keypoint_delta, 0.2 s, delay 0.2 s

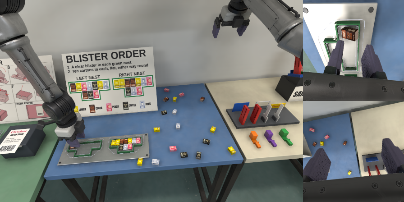R 301 252 743, -2 93 37, 100 0 6, 94. L -323 528 434, 1 100 0, 13 0 99, 35. Base. Camera 576, -4 63 78, 100 6 0

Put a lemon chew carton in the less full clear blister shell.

R500500500 L571498516516501496484500505 B500500500
